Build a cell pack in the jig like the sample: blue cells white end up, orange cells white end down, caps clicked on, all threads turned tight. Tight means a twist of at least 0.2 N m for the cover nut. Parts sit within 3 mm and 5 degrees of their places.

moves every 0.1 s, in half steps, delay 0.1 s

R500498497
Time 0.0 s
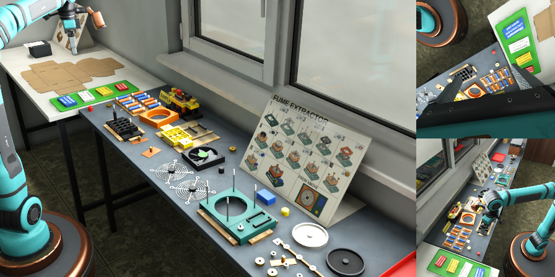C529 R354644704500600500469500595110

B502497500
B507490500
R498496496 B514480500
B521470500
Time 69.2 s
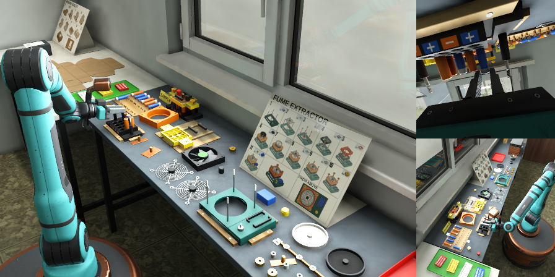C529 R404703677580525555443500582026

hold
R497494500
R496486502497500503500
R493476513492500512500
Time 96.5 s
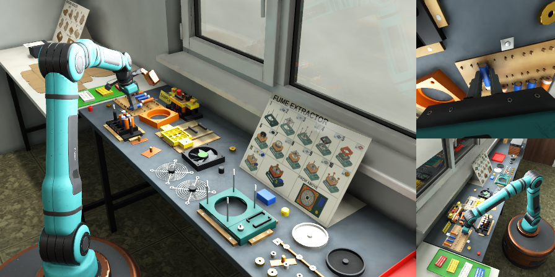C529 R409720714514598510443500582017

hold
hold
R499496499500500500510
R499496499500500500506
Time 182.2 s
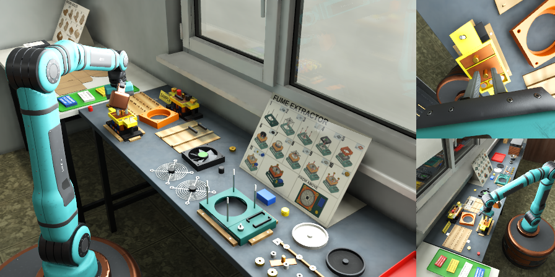C529 R405703665500600500594500533025

R540458415
R557456381
R569458360
R578462349
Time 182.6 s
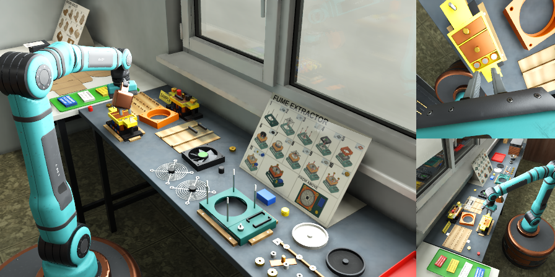C529 R412697652500600500594500533025

R582466345
R585468345
R588470345
R589472343
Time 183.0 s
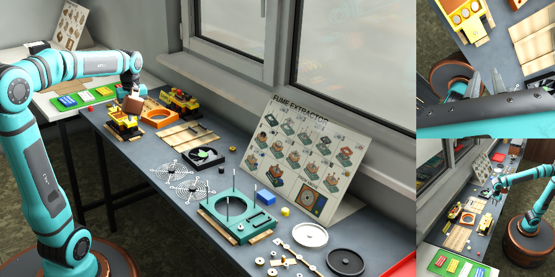C529 R426692628499600501594501533025

R592474343
R592474343
R592476346
R592480349
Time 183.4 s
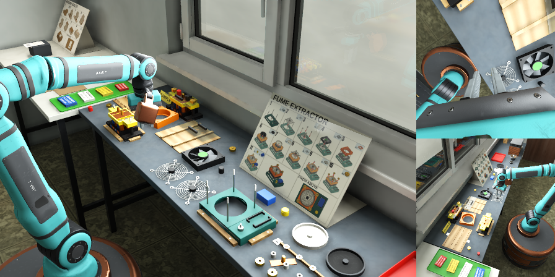C529 R441688603499600501594501533025

R593482352497504497500
R594484353497506497500
R596484354497508497500
R597486353499510499500
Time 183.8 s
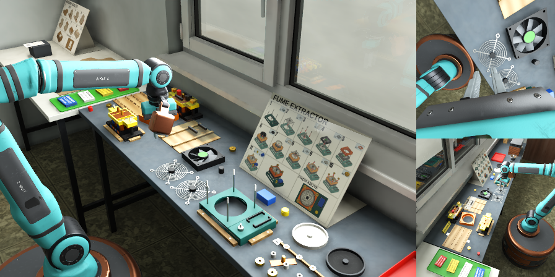C529 R457685579499600501595500532025

R600488350499512499500
R601490348499512499500
R602490347497512497500
R602492347496512499500
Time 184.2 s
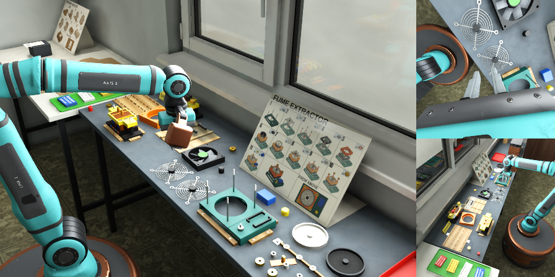C529 R473683556499600502597500526025

R604496348496512499500
R604500348497512500500
R605502350499512499500
R605506350499514499500
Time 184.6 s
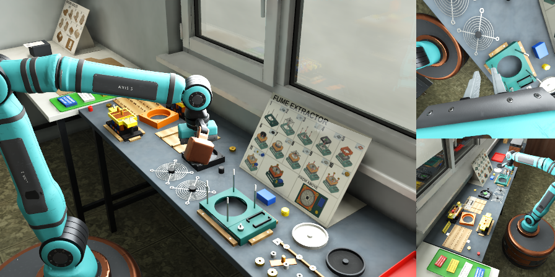C529 R490683532499600501598501520025

R607510351497512497500
R610514351496512499500
R610518354497510500500
R611526355
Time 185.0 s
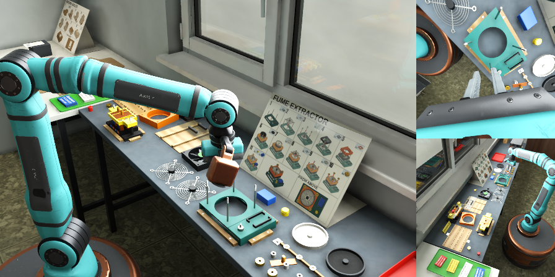C529 R507684509500600501599500513025

R611534361499506499500
R612544363
R612558372
R607576383
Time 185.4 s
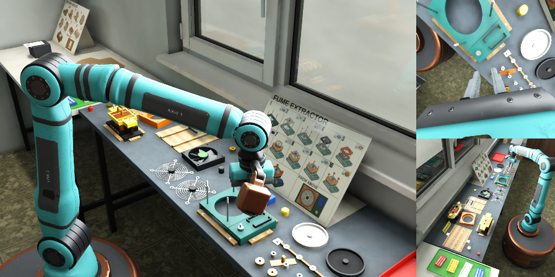C529 R526690486500600501600500510025

R599590401
R585598426
R566594449
R544576473
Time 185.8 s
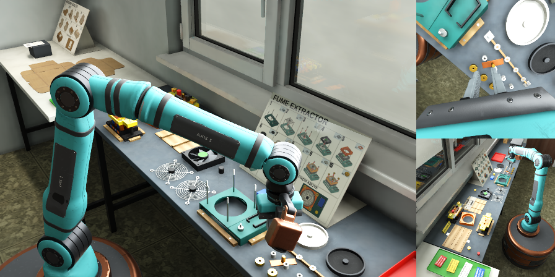C529 R542706470499600501600500510025

R525552488
R510526495
hold
hold
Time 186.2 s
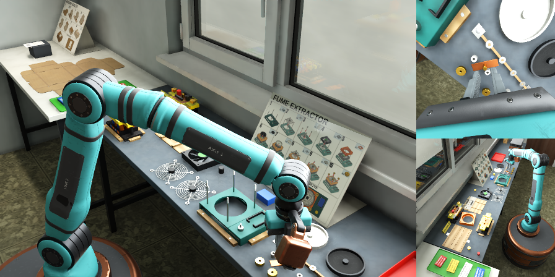C529 R546713468500600500600500510025

hold
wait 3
R499496504
R497496506
hold
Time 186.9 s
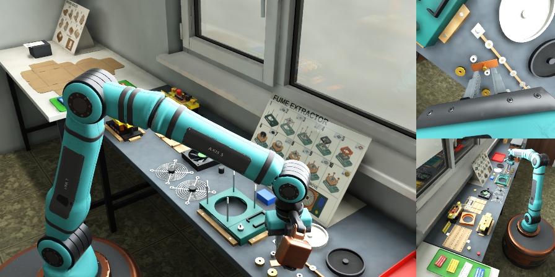C529 R546713469500600500600500510025

hold
hold
R497494503500494500500
R497490503500486500500
R496490502500474500500
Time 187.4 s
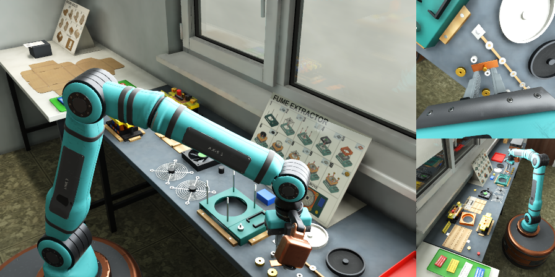C529 R546713469500600500599500510025

R494492503500464500500
R494498503500464500500
R496502504500470500500
R497502503500482500500
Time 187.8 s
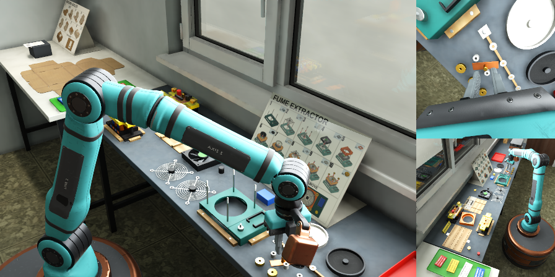C529 R545712469500600500596500527025

hold
hold
hold
hold
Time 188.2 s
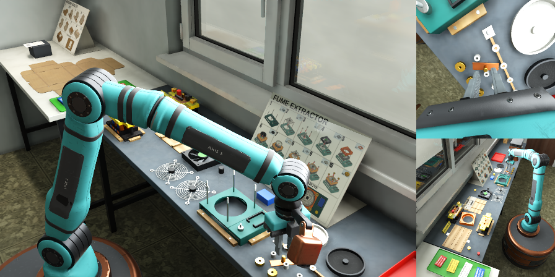C529 R545713470500600500594500534025

R497512500499498499500
R497526500
R497538500
R500540500
R499532501
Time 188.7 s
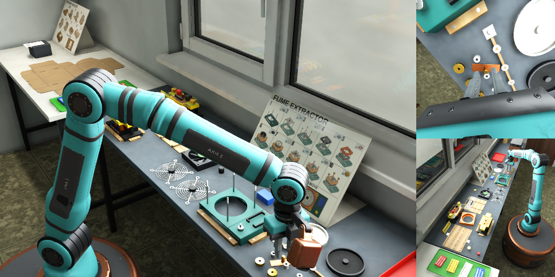C529 R545717469500600500594500535025

R499522501
hold
R497502500
hold
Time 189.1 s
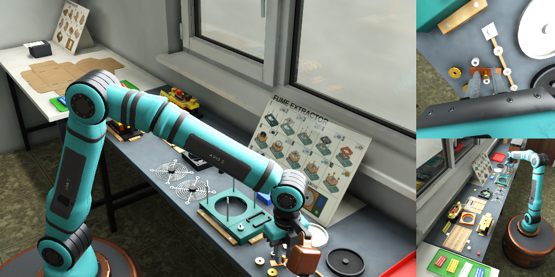C529 R545721469500600500594500535025

hold
hold
R499498501500500500475
hold
hold
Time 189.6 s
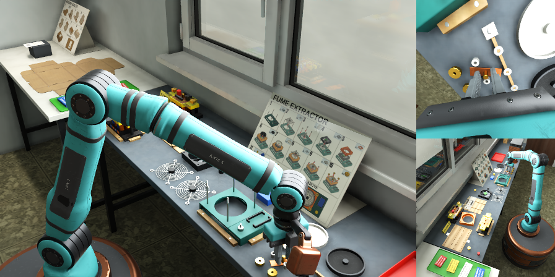C529 R545722469500600500594500535012

hold
R497496500
R496488502
R494478503
R494462503
R493448505
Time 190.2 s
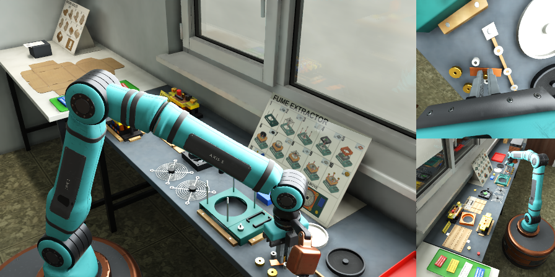C529 R545721469500600500594500535010

R491428510
R484408521
R472386542
R456374566500498500500
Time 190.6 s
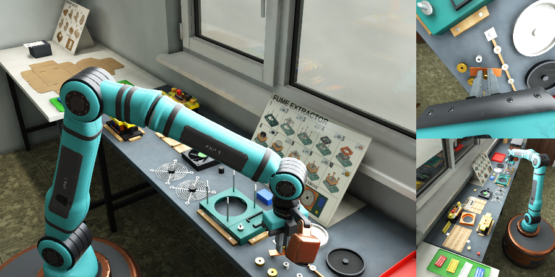C529 R544711471500600500594500535010

R440376589500494500500
R427386607500492500500
R416402621500490500500
R408416630501488501500
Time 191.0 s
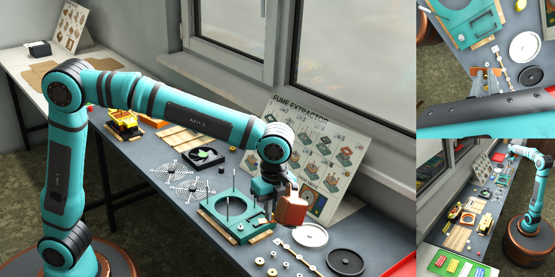C529 R536691483500600499593500537010

R403428636501488501500
R401438640501488501500
R400446642501488501500
R397454645503488500500
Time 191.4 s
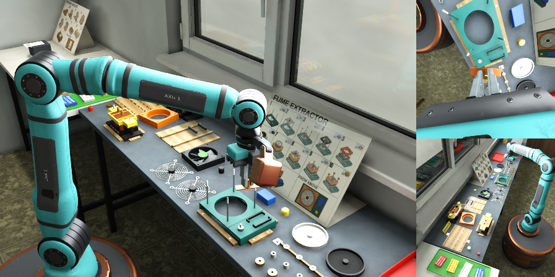C529 R521679504500600499590500543010

R399460646503488500500
R397466647503488500500
R396470649501488501500
R395476648501488501500
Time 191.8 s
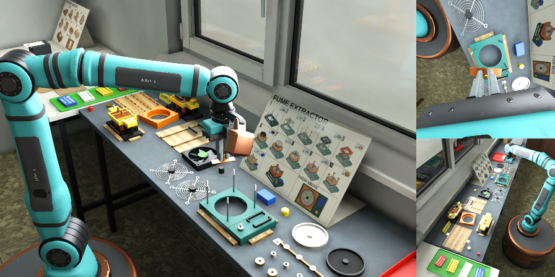C529 R502672530500600499587500550010

R395482648501490501500
R395486648501488501500
R395490648501488501500
R396494649503488500500
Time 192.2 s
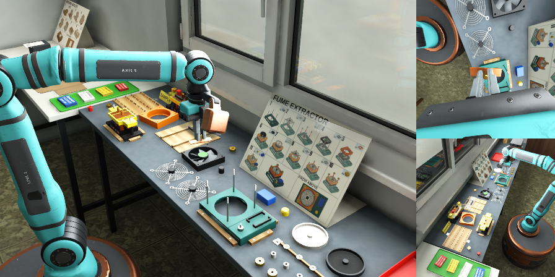C529 R487669551500600499584500554010

R396498649503488500500
R393502649501488501500
R393508649501488501500
R393512649501488501500
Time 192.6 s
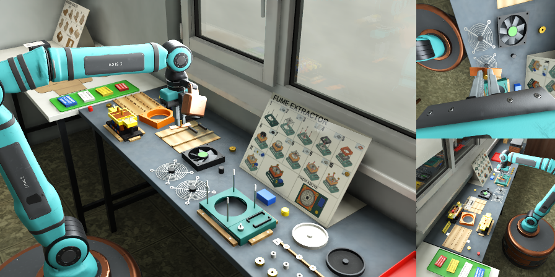C529 R470668575501600499580500560010

R395518648501488501500
R395522648503490503500
R396528646503490503500
R396532646503488503500
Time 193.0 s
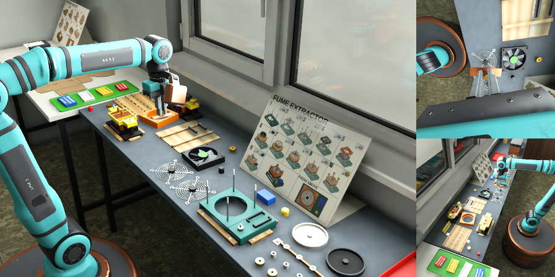C529 R453671599501600499576500565010

R396540646501488501500
R397546645501488501500
R399552643503488500500
R400560642501488501500
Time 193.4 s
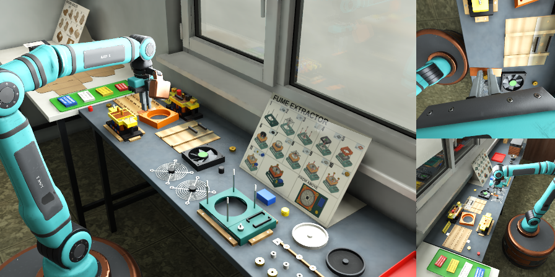C529 R437677622501600499572500570010

R401568637501488501500
R405576633501490501500
R413580618501490501500
R425578602
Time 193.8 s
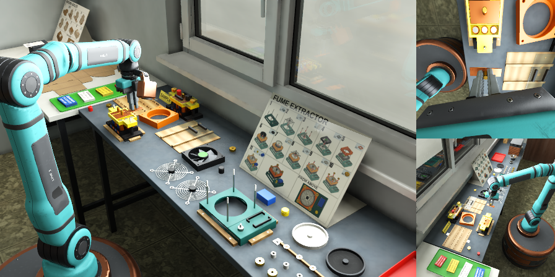C529 R421687644501600499567500574010

R445564575501494501500
R463548550
R481528526
hold
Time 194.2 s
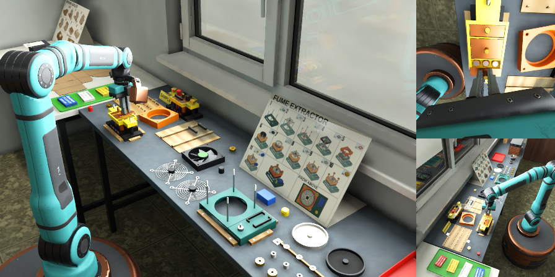C529 R411698658500600499564501576010

R497502503
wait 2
R499498499
hold
R498498496
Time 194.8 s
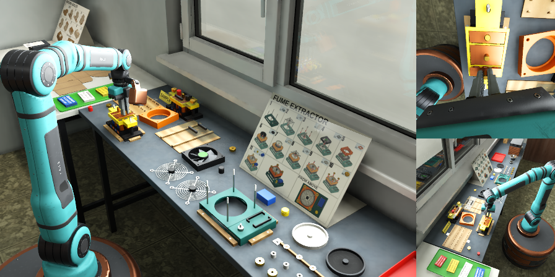C529 R409700659500600499564500577010

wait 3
R500498497
hold
hold
R499500499505500510500
R496504499511500518500
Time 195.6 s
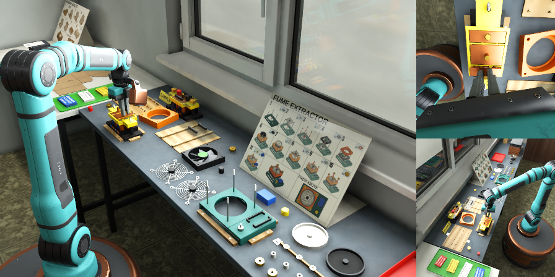C529 R410701659500600499564500577010

R499504499512500522500
R499504499511500521500
R500504497
R500506497
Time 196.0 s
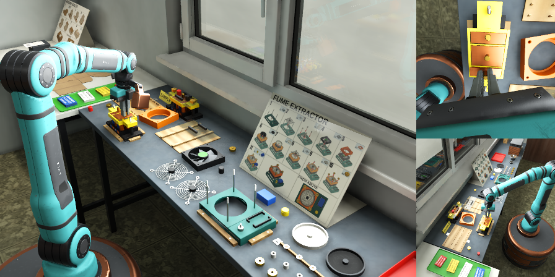C529 R409701659490599505564503577010

R504502496
R508500497
R508500497497500492500
R503502497494500483500
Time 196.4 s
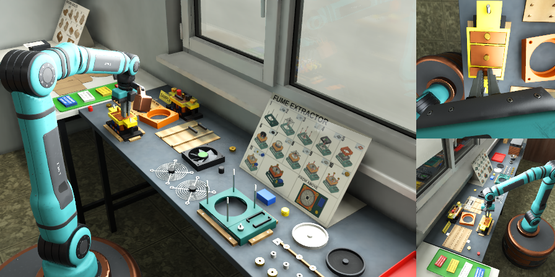C529 R410702659487599506564504577010

R499506499491500478500
R496508499491500478500
hold
R496502499497500492500
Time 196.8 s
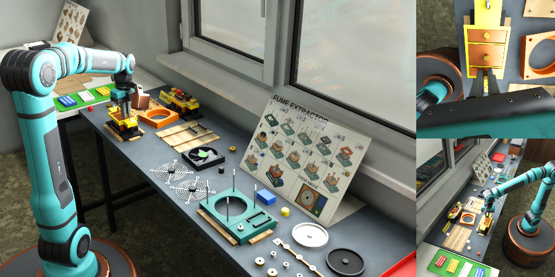C529 R410704659496600501564501577010

hold
hold
R499500499
hold
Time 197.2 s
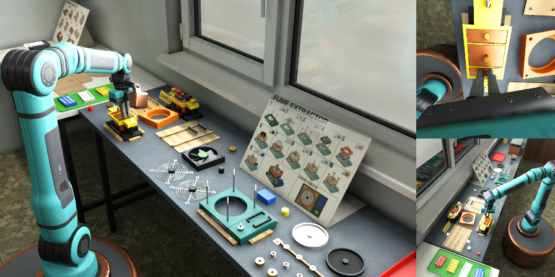C529 R410704659500600500564500577010

R499498499
hold
hold
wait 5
R499498499500500500540
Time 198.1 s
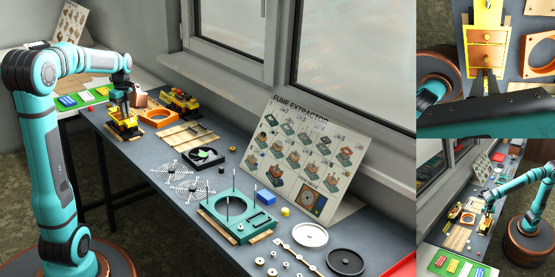C529 R410704659500600500564500577010

R499498499500500500540
R500496497500500500540
R500496497500500500523
hold
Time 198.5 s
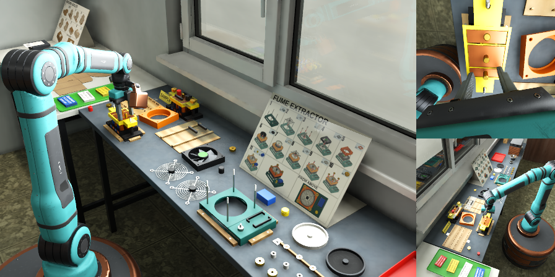C529 R410704659500600500564500577055

hold
R499496499
R503490497
R511480497
R537464496
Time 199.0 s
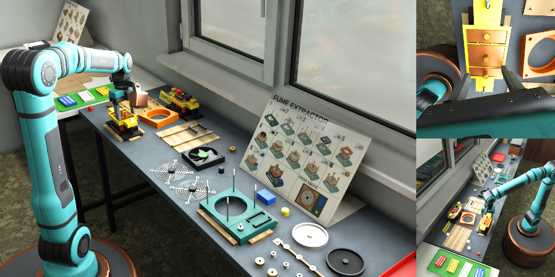C529 R411703659500600500564500577068

R566452496
R605452495501502501500
R636462494500504500500
R658482493500510500500
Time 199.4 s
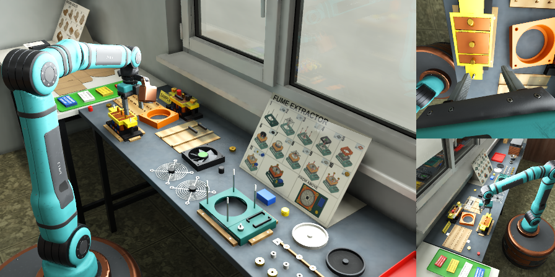C529 R425696659499600500565500576068

R668502491501518499500
R674520491501526499500
R674534491500532497500
R672546490499532499500
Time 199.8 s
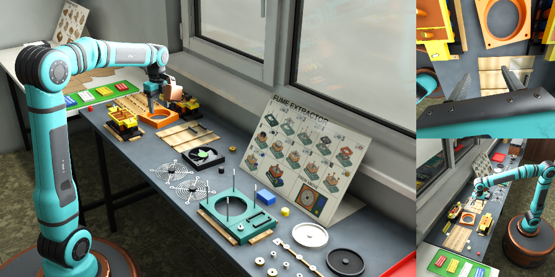C529 R449697659499600501572500569068

R665554491499528499500
R647556491500520497500
R623552493500512497500
R587542493
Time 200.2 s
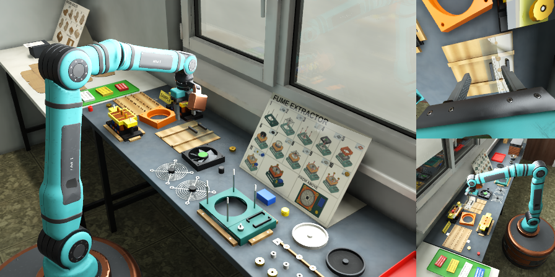C529 R477707658499600500582501558068

R555530496
R527518497
hold
hold
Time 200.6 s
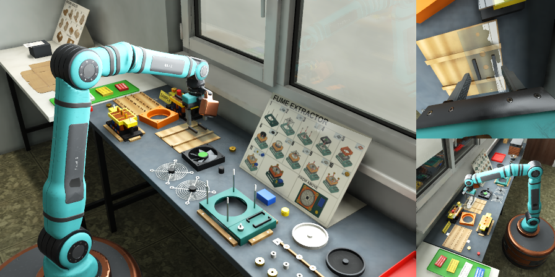C529 R484711658500600500582500557068

R500498497
hold
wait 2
R499512499
R497526497500502500500
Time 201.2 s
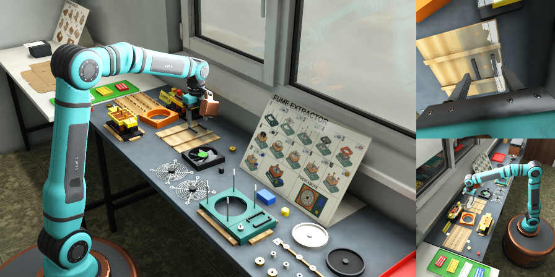C529 R485711657500600500582500557068

R496536499
R499538499
R499530499
R499520499
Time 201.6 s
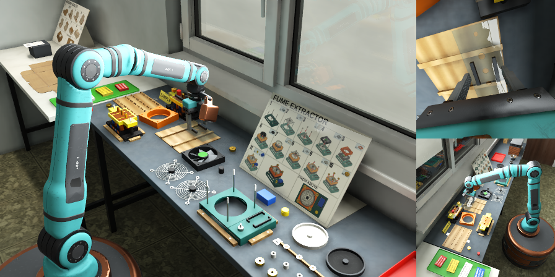C529 R484718658500600500583500556068

R499510499
hold
hold
hold
R500498497500500500460
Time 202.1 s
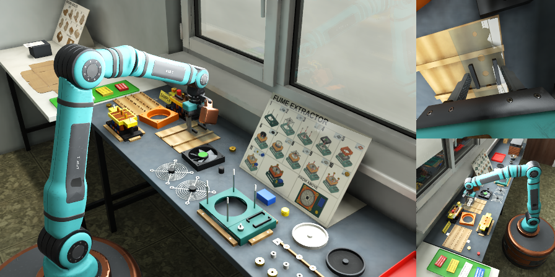C529 R484719658500600500583500556068

R500498497500500500460
R500498497500500500460
R499498499500500500490
R497494497500500500490
R498490496500500500490
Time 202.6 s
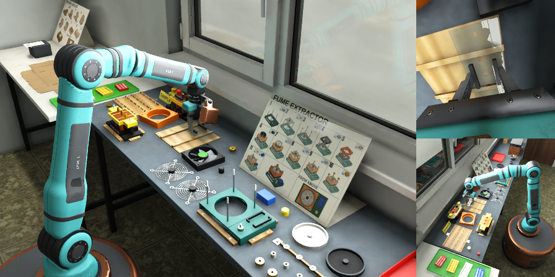C529 R484719658500600500583500556055

R490480488
R478470474
R450460460
R417450451
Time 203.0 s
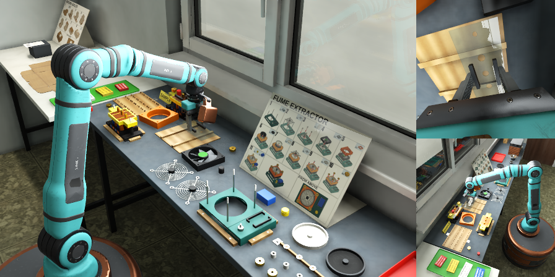C529 R482717655500600500583500556055

R383440453
R357432467
R339430483
R332432500
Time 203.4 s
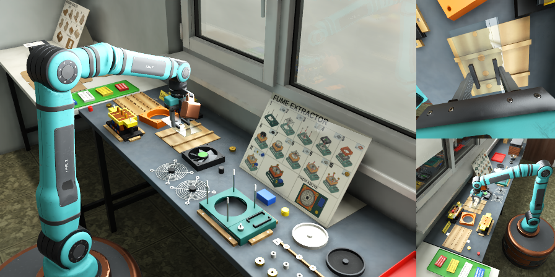C529 R464707649501600500583500556055

R328436516
R327442529
R328452546
R330464558501498501500
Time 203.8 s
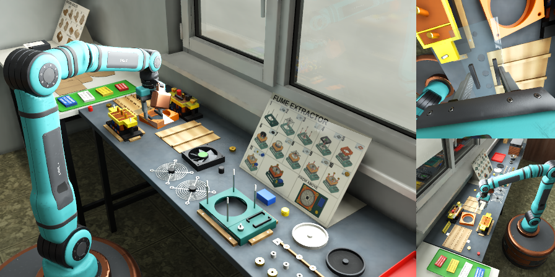C529 R433697652501600500583500556055

R343478568
R362494571
R392506564
R426514549
